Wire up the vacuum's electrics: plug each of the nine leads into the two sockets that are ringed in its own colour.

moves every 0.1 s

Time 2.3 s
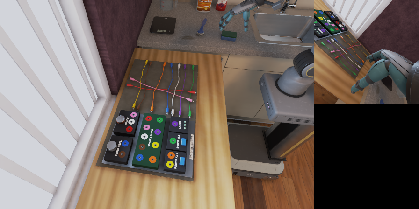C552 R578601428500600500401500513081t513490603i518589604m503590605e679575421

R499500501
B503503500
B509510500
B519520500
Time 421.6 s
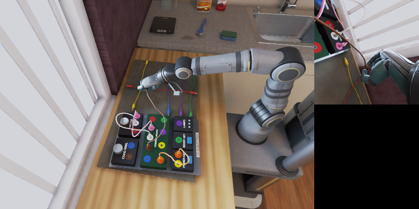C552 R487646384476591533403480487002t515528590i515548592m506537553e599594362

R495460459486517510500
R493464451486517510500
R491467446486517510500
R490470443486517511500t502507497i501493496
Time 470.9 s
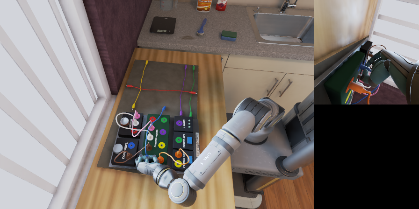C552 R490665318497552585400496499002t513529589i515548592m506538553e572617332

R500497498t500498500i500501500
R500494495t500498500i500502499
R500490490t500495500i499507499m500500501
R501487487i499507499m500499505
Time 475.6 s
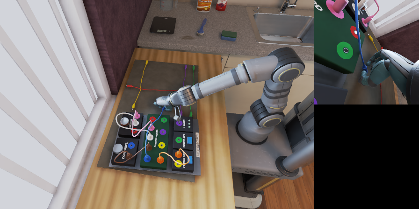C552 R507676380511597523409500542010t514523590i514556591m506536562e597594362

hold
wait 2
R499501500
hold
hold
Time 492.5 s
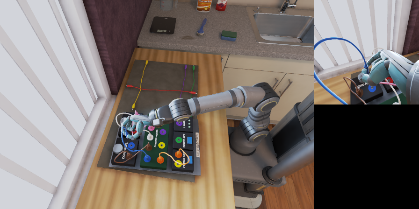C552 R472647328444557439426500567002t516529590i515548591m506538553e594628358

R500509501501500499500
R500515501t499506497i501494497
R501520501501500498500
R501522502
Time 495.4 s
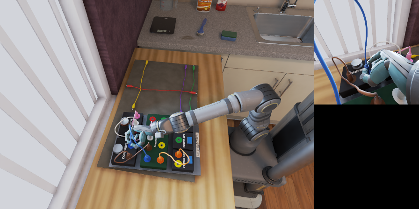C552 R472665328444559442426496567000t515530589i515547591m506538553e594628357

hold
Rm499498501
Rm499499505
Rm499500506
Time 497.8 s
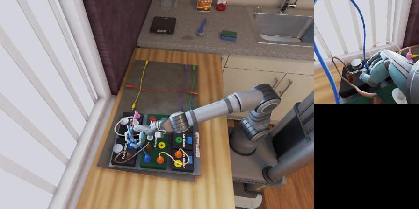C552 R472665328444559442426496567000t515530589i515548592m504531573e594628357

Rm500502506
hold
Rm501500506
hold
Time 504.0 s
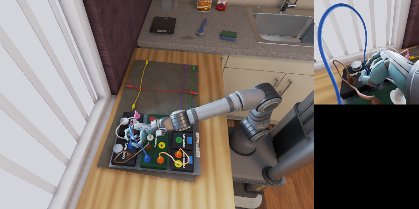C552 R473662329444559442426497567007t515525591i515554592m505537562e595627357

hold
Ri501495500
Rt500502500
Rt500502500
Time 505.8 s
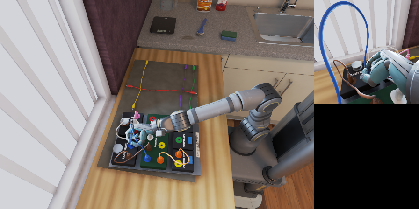C552 R473662328444559442426496567000t515530590i516545591m505536556e595627357

Rm500500503
Rm500500503
hold
Rm500500502
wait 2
R498506500
hold
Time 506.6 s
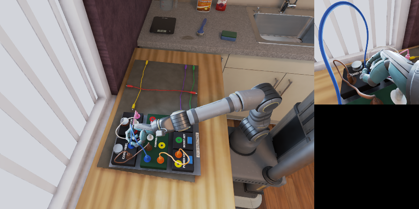C552 R473662328444559442426496567000t515530590i516545591m505536560e595627357

R497507501
R497508501
Rt499500500
R498508501
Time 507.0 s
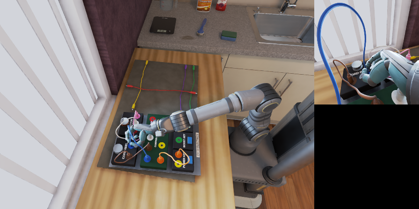C552 R473663328444559442426496567000t516530590i516545591m505536560e595627357

R498508501
R498509501
Rt499501500
R498510501i500498500
Rt499502500m500501499
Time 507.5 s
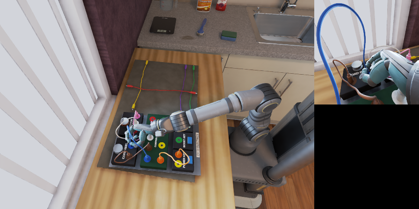C552 R472663328443558442426496567000t516530589i516545591m505536560e595628357

Rm500500498
Ri500497500
Rm500500498
Rm500500498
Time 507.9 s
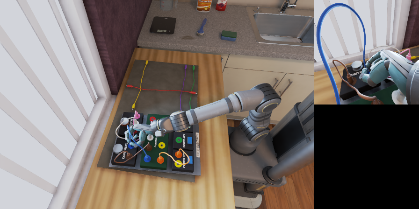C552 R472663328443558442426496567000t516530589i516545591m505536558e595628357

hold
R499507500i500499500m500500499
R499503500t499498501i500503501m500500502
R499501500t499494502i499509501m500499503
R499500501t498493502i498510501m500499503
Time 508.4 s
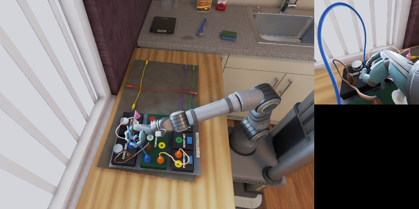C552 R472663328444559442426496567000t516529590i516547590m505536559e595628357

R500498501t499494500i498511501m500500504
R501493502i499506501m500501503
R502489504i500501500
R503485505
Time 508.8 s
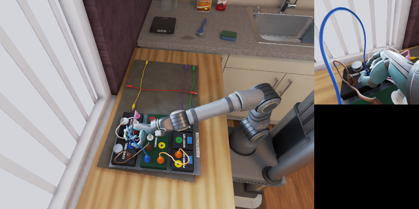C552 R473662329444559442426497567011t515523590i514557592m505536562e595627357

R504482506
R505480506
R504481505
R503485504
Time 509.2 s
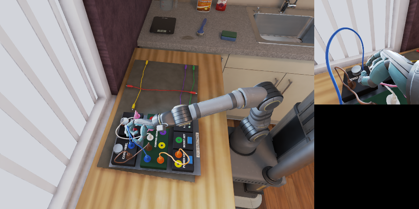C552 R474656330444559442426497568011t515523590i515556591m505537562e597627358

R502490503
hold
hold
R500499501
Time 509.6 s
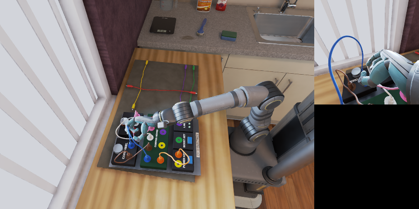C552 R475653331444559442426497568011t515523590i515556591m505537562e598627359

hold
hold
R503489504
R507476509
R514461517500502499500
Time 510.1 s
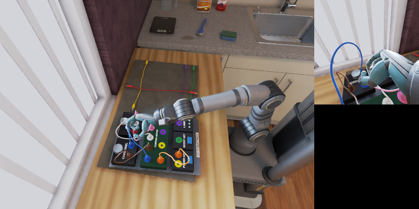C552 R476649332444559442426497568011t515523590i515556591m505537562e599626359

R518454526500503499500
R521454536500506498500
R520461545500509498500
R513476551501514496500
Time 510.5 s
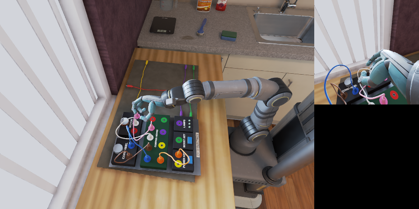C552 R482635344441560446432498573011t515523590i515556591m505537562e605625361

R504491553501518495500
R495504554501522494500
R490512555501523494500
R488515556501524494500
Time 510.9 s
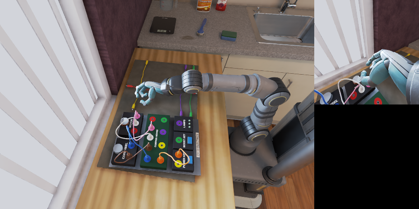C552 R481636362434565462450501587011t515523590i515556591m505537562e604625362

R488516556502523494500
R487516557502523494500
R487516556502523495500
R487516556501523495500
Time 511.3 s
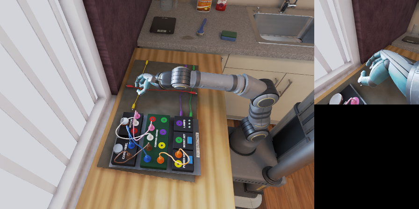C552 R478640379431569478471502596011t515523590i515556591m505537562e596627362

R487516556501523495500
R487516556501523494500
R487517555501523494500
R487519553502524494500
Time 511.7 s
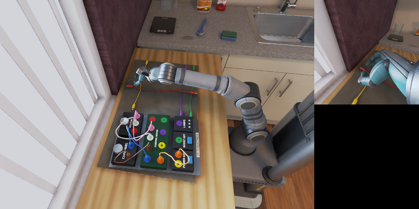C552 R473647400433574499501502600011t515523590i515556591m505537562e584632363

R487523549502523495500
R487533542502518496500
R487544533501511497500
R488550523
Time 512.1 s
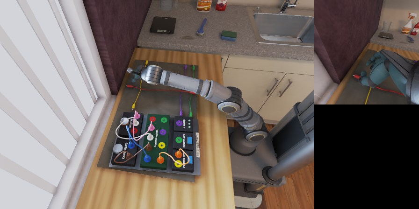C552 R469658414438578513520500598011t515523590i515556591m505537562e571641365

R490549514
R493540507500501500500
R496529504
R498516502
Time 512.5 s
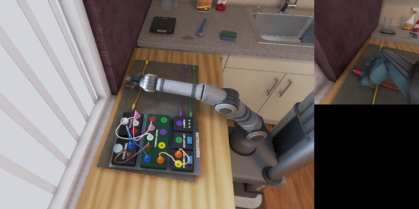C552 R467671416438578513521500598011t515523590i515556591m505537562e569643365

R499507501
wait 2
R500500500
hold
R499501501
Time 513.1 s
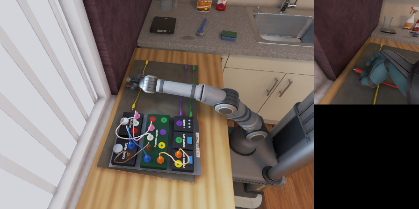C552 R467672416438578513521500598011t515523590i515556591m505537562e568643365

R496504502500499500500
R493507502
R490511503
R491512502500499500500
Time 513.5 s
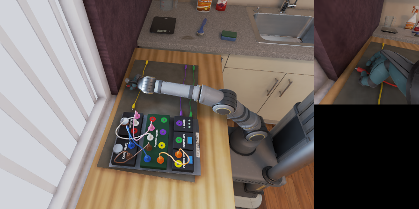C552 R464674417438578513520500598011t515523590i515556591m505537562e567644366

R494512502
R497510501
R499508501
hold
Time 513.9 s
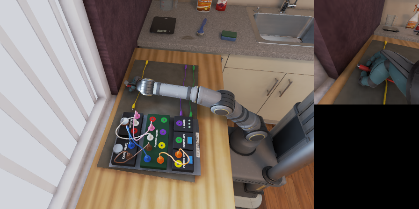C552 R463678417438578513520500598011t515523590i515556591m505537562e565646366

hold
hold
hold
Rt500505500i500495500
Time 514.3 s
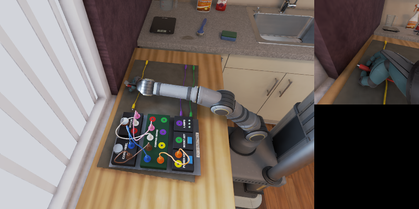C552 R463678417438578513520500598011t515523590i515556591m505537562e565646366

hold
hold
Ri501495500
Ri501495500
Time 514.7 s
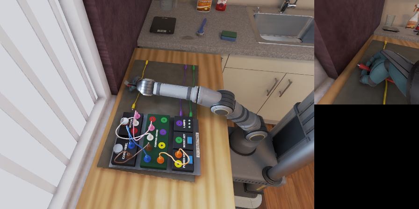C552 R463678417438578513520500598004t515527590i515551592m505537562e565646366

Rt500501500
Rt500499500i500498499
Rt500506497i501493496m500500498
Rt501511495i502489494m500500497
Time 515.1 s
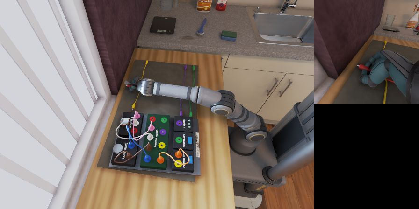C552 R463678417438578513520500598002t515528590i516548591m505537561e565646366

R500501500t501513494i502488493
R500499500t501509497i501492496m500500497
R500496501t501510496i500490495m500500497
R500491501t501511495i500489494
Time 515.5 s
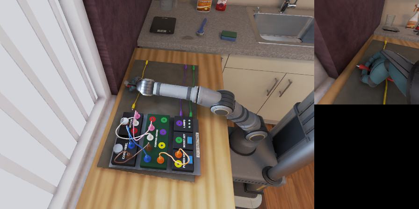C552 R463677417438578513520500598001t515528590i516547591m505537558e565646366

R500485501t501507497i501492496m500500497
R500483500t500505498i500495497
R500485500m500500498
R501490500m500500498
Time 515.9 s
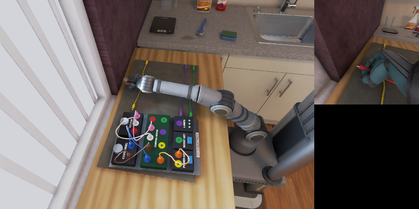C552 R463673417438578512520500598002t514528590i515547591m505537555e565646367

R500494501m500500498
hold
R500499501
Ri501494497m500501499
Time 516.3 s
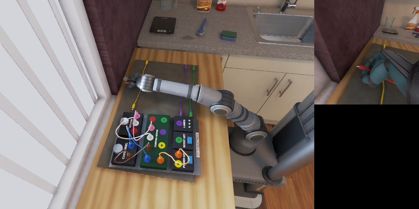C552 R463672417438578513520500598002t514528590i515547591m505537553e565646367

hold
hold
hold
R504489496503497499500
R509477491506494497500
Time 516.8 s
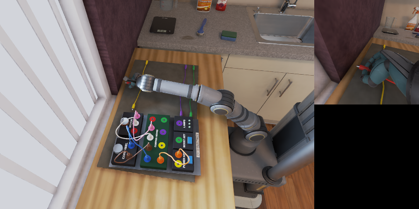C552 R464671417438578513519499598002t514528590i515547591m505538553e565646367

R515461484510490495500
R519451479512487493500
R521449475514485491500
R521454473515484491500
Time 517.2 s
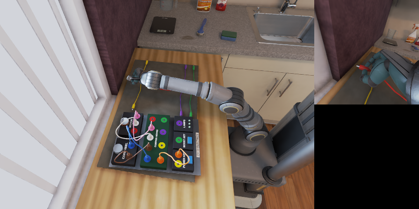C552 R469657411442580515505486599002t514528590i515547591m505538553e573639363

R517466475516484491500
R513476479516484491500
R509484483516484491500
R508488484516484491500
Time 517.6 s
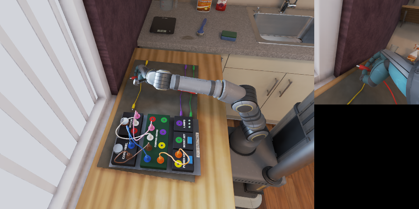C552 R474648403447583519485469594002t514528590i515547591m505538553e581633361

R508490484515484491500
R508490483515483491500
R508491483515483491500
R508491482516484492500
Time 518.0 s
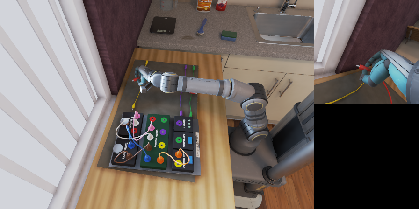C552 R476645399452584524467457584002t514528590i515547591m505538553e588630360

R509492482516484492500
R509492481515484492500
R509493481515484491500
R508493481515484491500
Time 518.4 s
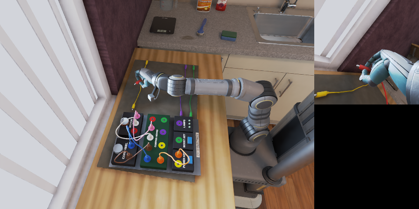C552 R479642393455584530448447568002t514528590i515547591m505538553e595627360

R508494481516484491500
R508493481516484491500
R508493481516484491500
R508494481515484491500
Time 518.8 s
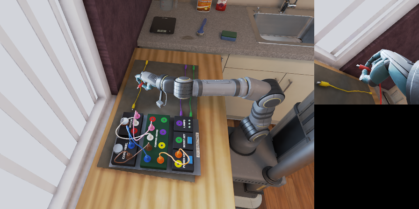C552 R482640386457582538430443544002t514528590i515547591m505538553e600626361

R507494481515483491500
R507495480515483491500
R506495478515483491500
R507495475516484492500
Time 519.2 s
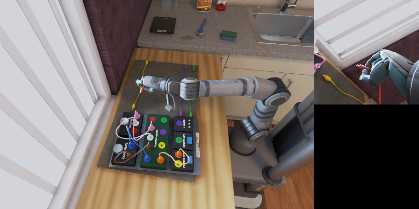C552 R485638379458579544418446520002t514528590i515547591m505538553e605625362

R506495473516484492500
R506495472516484491500
R505496471515484491500
R505496471515484491500
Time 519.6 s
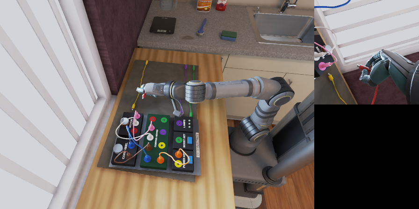C552 R487636370457575551412453494002t514528590i515547591m505538553e607625362

R505497471515484491500t499505497
R504497471516484491500
R502499471516483491500
R499501472515483491500
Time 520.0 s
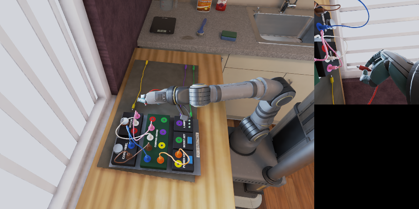C552 R488635360454570555411465471002t513528590i515547591m505538553e608625362

R496503475515484491500
R494505478515484492500
R491508480516484492500
R488510482515484492500
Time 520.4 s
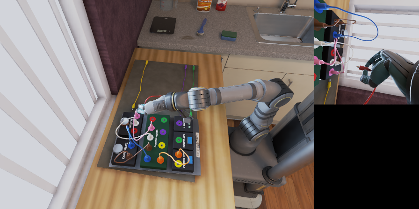C552 R487636353451565558415479452002t513528590i515547591m505538553e605625360

R488510484514485492500
R488510487513486493500
R491508491510489494500
R493505494507493496500
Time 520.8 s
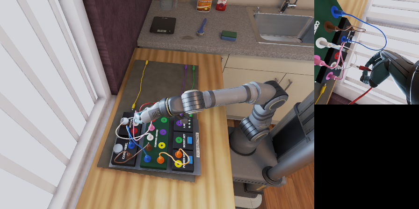C552 R482640347446560559424496435002t513528590i515547591m505538553e600626358

R496503497504496498500
hold
hold
hold
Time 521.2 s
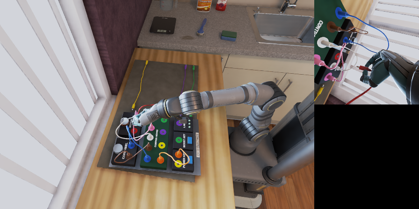C552 R481640346445559560426500433002t513528590i515547591m505538553e599626358

hold
hold
hold
hold
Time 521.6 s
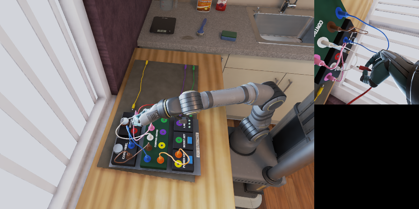C552 R481640346445559560426500432002t513528590i515547591m505538553e599626358

hold
hold
hold
hold
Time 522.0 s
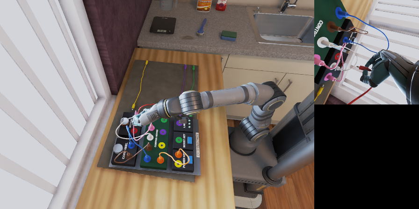C552 R481640346445559560426500433002t512528590i515547591m505538553e599626358

hold
hold
hold
hold
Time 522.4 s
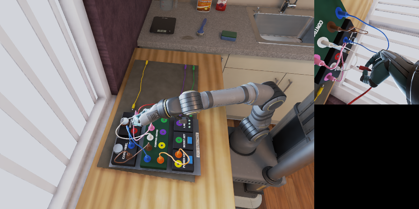C552 R481640346445559560426500433002t512528590i515547591m505538553e599626358

hold
hold
Rt502506498
hold
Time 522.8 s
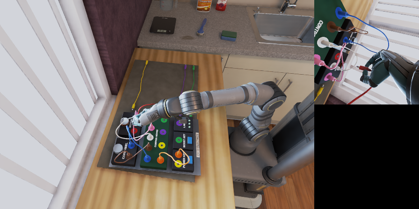C552 R481640346445559560426500433002t513528590i515547591m505538553e599626358

hold
hold
hold
hold
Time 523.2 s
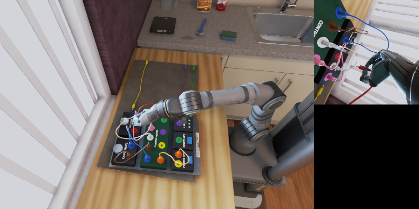C552 R481640346445559560426500433002t513528590i515547591m505538553e599626358

hold
hold
hold
hold
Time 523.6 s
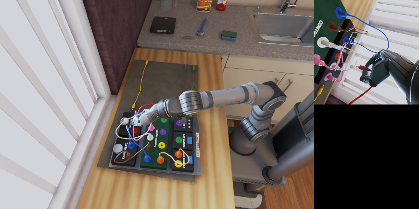C552 R481640346445559560426500433002t513528590i515547591m505538553e599626358

hold
hold
hold
hold
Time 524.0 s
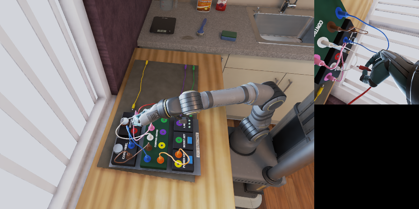C552 R481640346445559560426500433002t513528590i515547591m505538553e599626358

hold
R497506501499500501500
R494514501497500502500
R491524501495500504500
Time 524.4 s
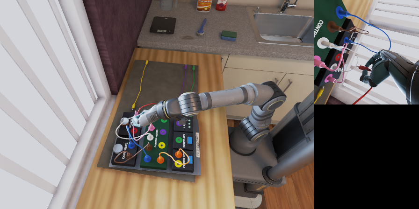C552 R480643346445559559426498433002t513528590i515547591m505538553e599626358

R490531502494500505500
R491530502
R493526501
R496522500
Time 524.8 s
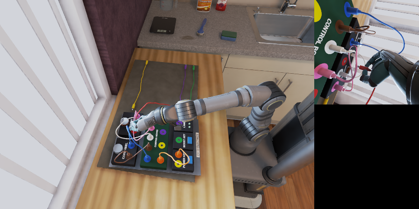C552 R477652347442559556426492433002t513528590i515547591m505538553e599626358

R497520500
R498520501
R498519501
R498516501
